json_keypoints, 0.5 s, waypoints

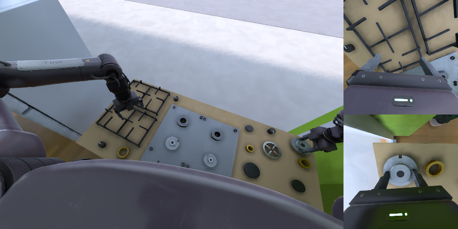R 445 -672 889, 0 0 -100, -99 16 0, 63. L 432 285 987, 0 0 -100, 68 -73 0, 110. Base. Head 10 58. Camera 124 10 1532, 52 9 -85, 17 -98 0
{"right": {"points": [445.0, -672.1, 1009.1, 486.0, -678.4, 889.1, 404.2, -665.0, 889.0]}, "left": {"points": [432.1, 284.8, 1106.7, 476.2, 237.1, 986.7, 387.7, 332.3, 986.7]}, "base": [0.0, 0.0, 0.000], "head": [0.174, 1.014]}

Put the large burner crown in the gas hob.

{"right": {"points": [446.4, -672.3, 1021.3, 480.6, -677.0, 901.0, 410.6, -664.7, 901.6]}, "left": {"points": [431.9, 285.9, 1106.5, 476.0, 237.9, 986.7, 387.5, 333.1, 986.4]}, "base": [0.8, 0.6, 0.001], "head": [0.175, 1.014]}
